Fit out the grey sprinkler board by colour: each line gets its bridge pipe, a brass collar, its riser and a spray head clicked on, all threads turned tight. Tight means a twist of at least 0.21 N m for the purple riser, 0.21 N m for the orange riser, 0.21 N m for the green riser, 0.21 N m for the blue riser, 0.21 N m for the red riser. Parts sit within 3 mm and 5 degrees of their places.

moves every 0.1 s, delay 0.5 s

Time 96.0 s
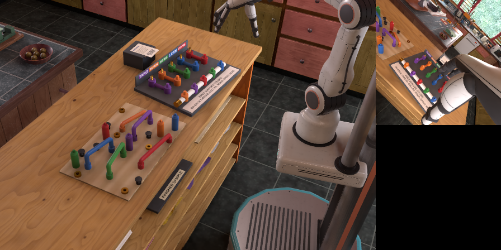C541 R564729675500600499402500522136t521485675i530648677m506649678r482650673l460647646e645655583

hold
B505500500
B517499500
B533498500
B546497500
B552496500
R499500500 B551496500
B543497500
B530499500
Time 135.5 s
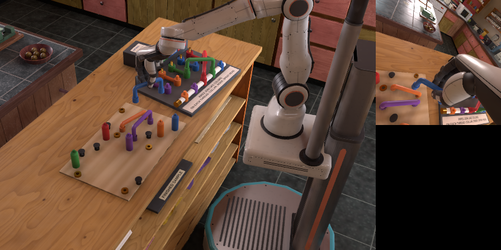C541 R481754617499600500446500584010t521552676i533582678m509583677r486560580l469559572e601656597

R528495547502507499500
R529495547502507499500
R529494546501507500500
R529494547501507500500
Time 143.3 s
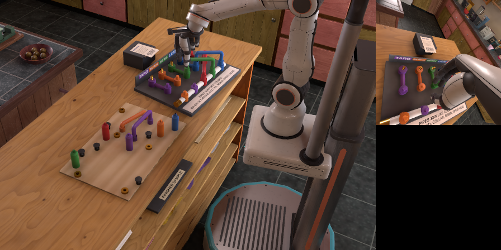C541 R508765664506600493466508594028t521542676i534591678m509591678r486557594l470555584e605655600

R467510455496491499500
R468509455496492499500
R468509454495492499500
R468510455496493499500
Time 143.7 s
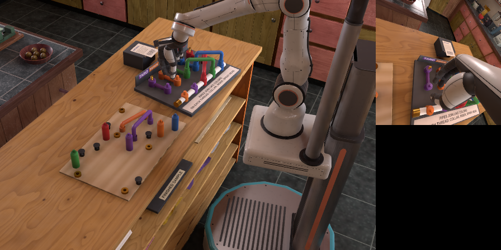C541 R493769645510599489454515588028t521542676i534591678m509591678r486557594l470555584e596657602

R468511456496493500500
R469513457496493500500
R471514460496492499500
R479516469496493499500
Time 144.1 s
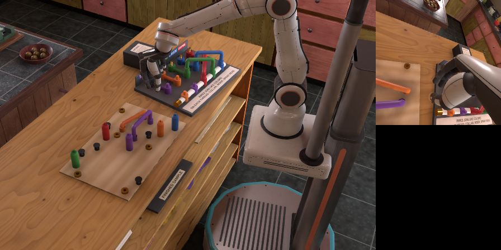C541 R478773625514598485444520580028t521542676i534591678m509591678r486557594l470555584e583660601

R488515482497495500500
R495510493498497501500
R499503498
hold
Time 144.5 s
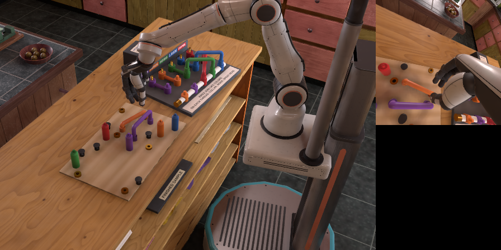C541 R466777609518597483437525574028t521542676i534591678m509591678r486557594l470555584e573664598

hold
hold
hold
R501499501
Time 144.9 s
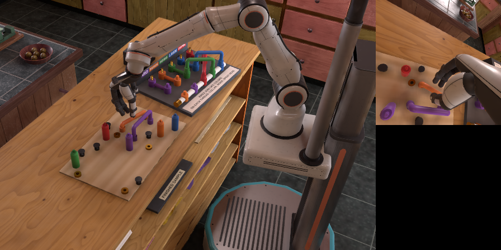C541 R459784600521596481431528567028t521542676i534591678m509591678r486557594l470555584e565668597

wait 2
R502507501
R502516501499500500500
R502519501
R501516501
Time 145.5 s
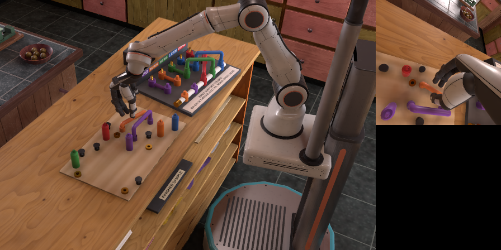C541 R459783600520596481431528567028t521542676i534591678m509591678r486557594l470555584e566668597

R502509500
hold
R501498501
hold
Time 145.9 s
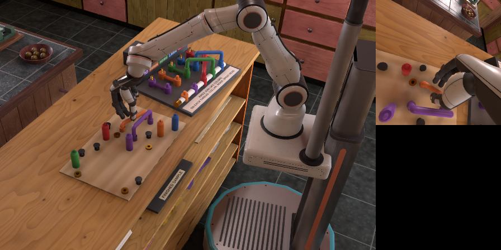C541 R459789600520596480431529567028t521542676i534591678m509591678r486557594l470555584e564669597

hold
hold
R501499500t500504500i500494500m500495500
hold
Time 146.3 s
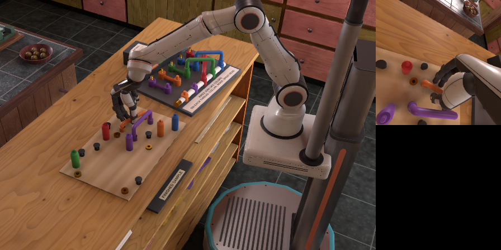C541 R459792600520596480431529567028t521542676i534591678m509591678r486557594l470555584e563670597

Rt500504500i500494499m500495500
Rt500503500i500494499m500495500
Rt500503500i500495500m500495500
Rt500499500i500501500m500495500
Rt501505499i499498499m500498499
Rt502517495i498493497m499494496r500501497l500501497
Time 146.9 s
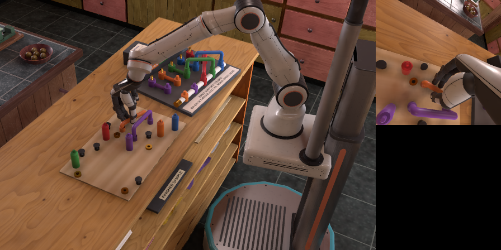C541 R459792600520596480431529567019t521545676i534585678m509586678r486557594l470555584e563670597

Rt503528490i497487496m499489494r500500496l501500496
Rt503529489i497486495m499487493r500500496l501501496
R501494502i497485495m499486494r500500496l501501496
R502485503r500500496
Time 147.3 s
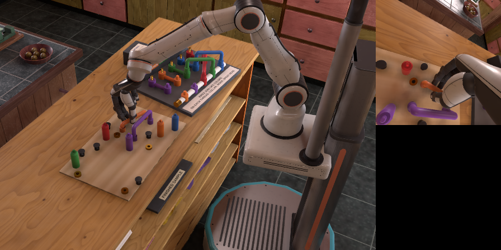C541 R459792600520596480431529567016t521545677i534583678m509582678r486557594l470555584e563670597

R503477510500497500500t503525491i498484494m499486493r500501496l500501497
R504476520499492499500r500501496l500501497
R505480530497488498500
R507486538497486497500r499501496l500501497
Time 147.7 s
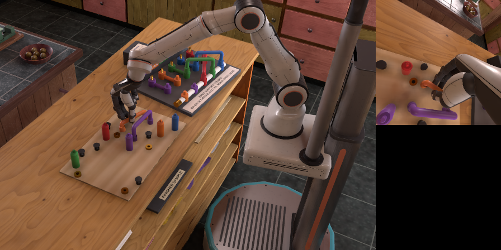C541 R459791600520596480431529567011t521551675i533583678m509582678r486557589l470556580e563669597

R509489541497485498500
R511491538498485499500
R515493537499484499500r500502498l500501498
R519494536500484500500
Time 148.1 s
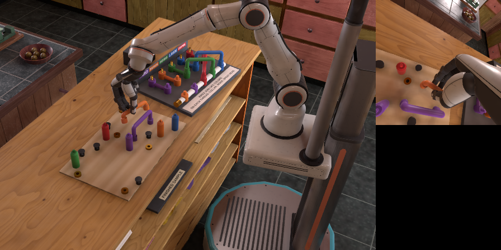C541 R461782607523595481425530559011t521551675i534582678m508582678r486558584l470558576e568667600

R523493536500484501500
R526492533500484502500m500485493r499501499
R528493529500484502500
R532493526501484503500
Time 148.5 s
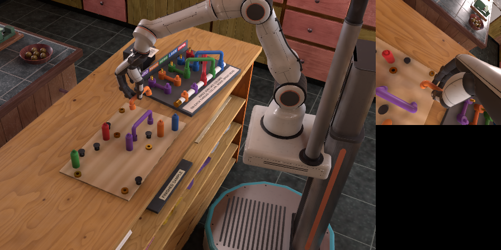C541 R466778624530594484414534539011t521551675i534582678m508582678r486559581l469559573e571666607

R534493523501484504500
R536492522501484505500
R538493519500484505500
R539494514500486505500
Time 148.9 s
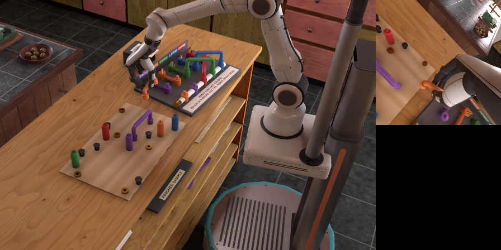C541 R477775639530595491406531516010t521551675i534582678m510582678r485561580l469560572e578663611

R539497511499487506500
R539500510499486507500
R533505509499487505500
R521509506499492503500
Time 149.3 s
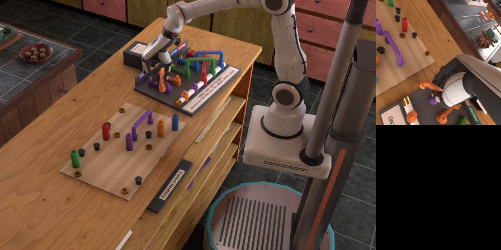C541 R492773648523597499403523494010t521551675i534582678m510582678r485561580l469560572e591658610

R510509503499496501500
R504505500500498499500
R501501499
hold
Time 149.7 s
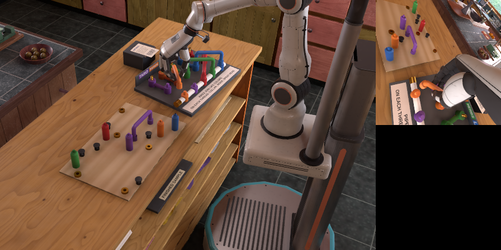C541 R508772652512599503404512475010t521551675i534582678m510582678r485561580l469560572e601656607

hold
hold
Rt503524492i496484494m498484492
hold
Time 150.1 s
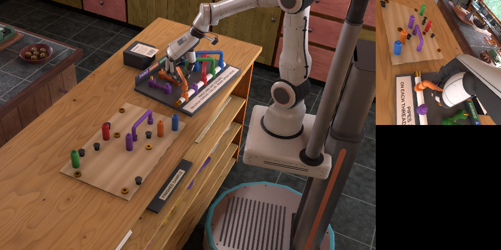C541 R510775653511599503405511471010t521551675i534582678m510582678r485561580l469560572e601656607

R500499499
hold
hold
hold
R501501500500499501500
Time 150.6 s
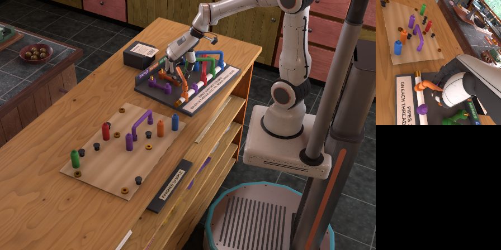C541 R510775653511599503405512471011t521550675i534582678m509582678r485561580l469560572e601656607

R502503500
R503504500499499501500
R502504500499499501500
R501505500500499501500
R501505500
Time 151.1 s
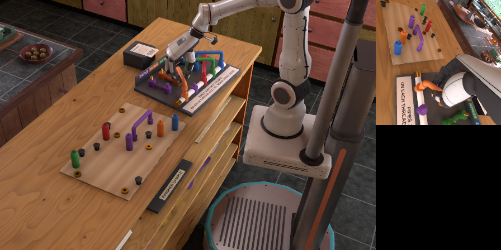C541 R510775653511599503405511470011t521550675i533582678m509582678r485561580l469560572e601656607

R501505499
R500505500
R500505500
R501505500
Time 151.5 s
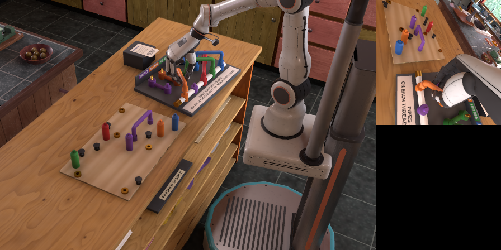C541 R510777653509600502406510469011t521550675i533582678m509582678r485561580l469560572e600657608

R501505500
R501505500
R500505500
R500505500
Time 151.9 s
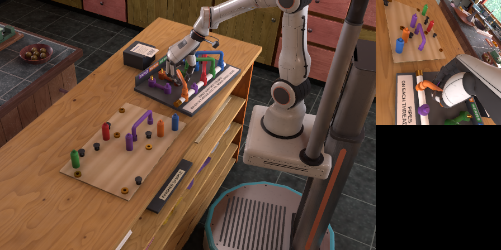C541 R510779652509600503406510468011t521550676i533582678m509582678r485561580l469560572e599657609

R501506500
R500500500
hold
hold
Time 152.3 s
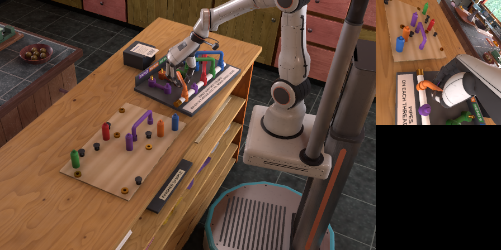C541 R511782652509600503406510468011t521550676i533582678m509582678r485561580l469560572e598657610

hold
hold
hold
Rt502524491i498486494m499487493
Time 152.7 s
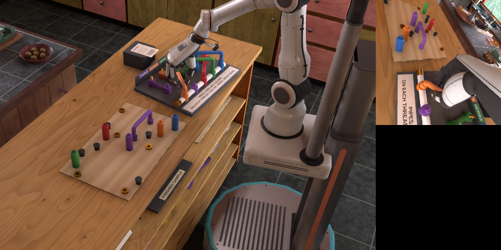C541 R510782652509600503406510468011t521549676i533581678m509581677r485561580l469560572e598657610

R501500500t501512497i499493498m499494497
Rt500499500i499500500m500500501
Ri500501500m500501500
Rt500498500i500501500m500501500
Rt500498500i500502500m500502499
Rt500497500i500503500m500503500
Rt500495500i500507500m500508500r500498506l500499502
Rt500497500r500498505l501497507
Rm500504500r501496506l500498505
Rr501499507l501498507
R499493498500501500500r500499506l501499506
R498485496500501499500r500501505l501499505
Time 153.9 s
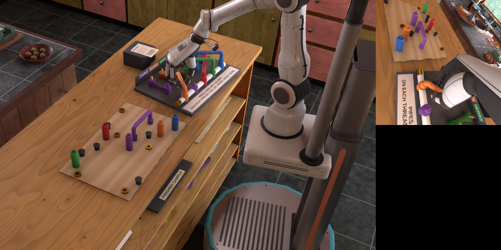C541 R510782652509600503406510468019t521545676i533586678m509585678r485560580l469560572e598657610

R493482487501504496500t500499501r500500503
R485485477502509492500r500500502l501500502
R480488470504512490500
R478492468504513489500
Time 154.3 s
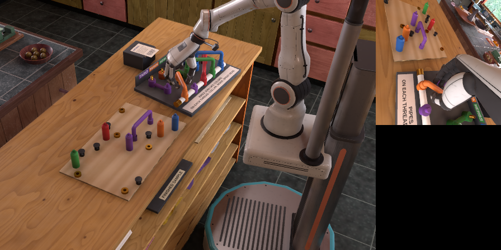C541 R510782652509600503406510468027t521543676i533591678m509591678r486557587l469557579e598657610

R477494464503514491500
R476494461501515495500
R475493459500516498500
R475493458500516500500
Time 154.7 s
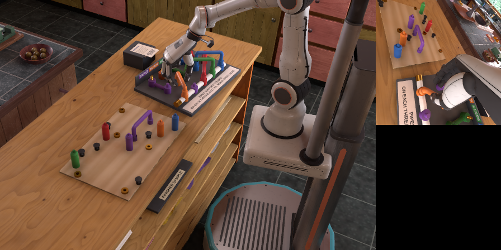C541 R507776647516599503404516475028t521542677i533591678m509591678r486557593l470556584e600656606

R476493458500516503500
R477492458500516506500
R481493462501514509500
R485494468501512510500
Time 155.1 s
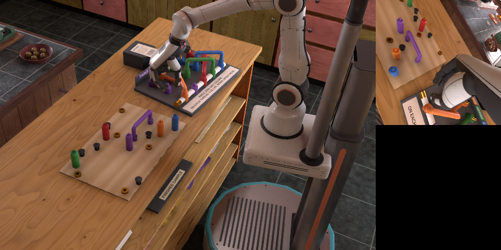C541 R496772630531595501405531499028t521542677i533591678m509591678r486557593l470556585e595657603

R488496472502512511500
R488498474503511511500
R489502474503510511500
R490508477503510511500
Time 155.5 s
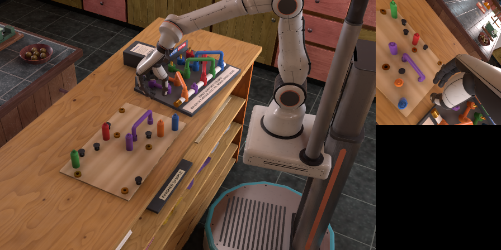C541 R484770612526596495406526523028t521542677i533591678m509591678r486557593l470556585e594657600

R493513483502507509500
R495517490
R498514496
R500506499
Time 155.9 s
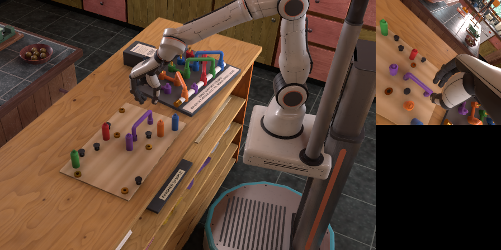C541 R477769600510599497409511539028t521542677i533591678m509591678r486557593l470556585e596657597

hold
R501499501
hold
R501504501
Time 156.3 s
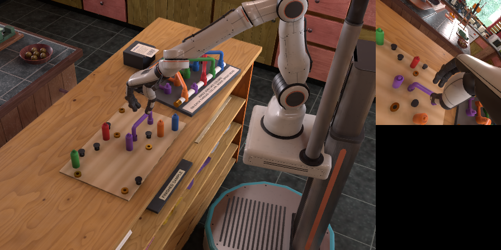C541 R473774594501600500412501547028t521542677i533591678m509591678r486557593l470556585e593657595

R501512502499501501500
R501517502
R501518501
R502513501
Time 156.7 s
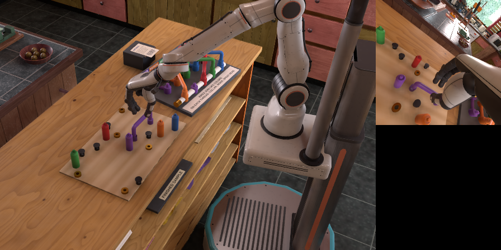C541 R473776593501600500412501547028t521542677i533591678m509591678r486557593l470556585e591657595

R501505500
hold
hold
R501499501
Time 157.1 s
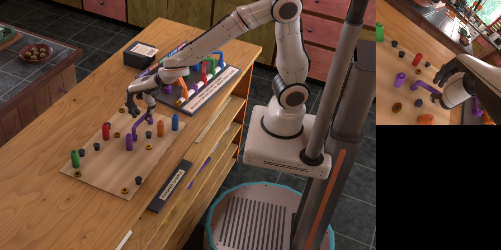C541 R473781593500600499412500547028t521542677i533591678m509591678r486557593l470556585e589658595

hold
hold
R501499502
hold
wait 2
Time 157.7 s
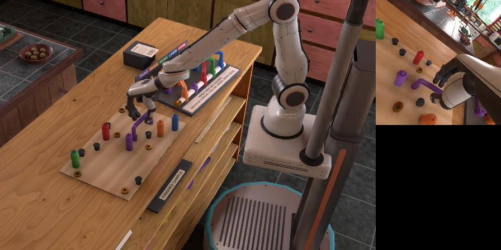C541 R473784593500600499412500547028t521542677i533591678m509591678r486557593l470556585e587659594

Rt501506500i501495500m500495500
hold
Rt500506500i500495500m500495500
Rt500506500i500494500m500495500
Rt500505500m500495500
Rt500501500i500494500m500495500
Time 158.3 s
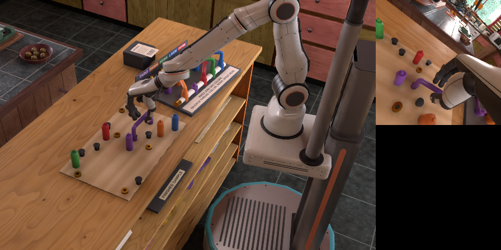C541 R473784594500600499412500547026t521543677i533590678m509590678r486557593l470556585e587659595

Rt501508498i499497499m500498499l500500499
R501499501t502520493i498493497m500494496r500501497l500500497
Rt503532488i497488495m499489494r500500496l501500496
Rt503532487i497485494m499487493r500500496
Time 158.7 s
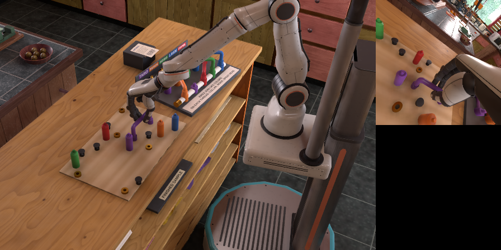C541 R473784594500600499412500547014t521549677i534584678m509584678r486557593l470556585e587659595

R502494502i497484494m499485493r500500496l501501496
R503484504r500500496
R506477510500504500500r500501496l501501497
R510475518500512500500r500501496l500501497
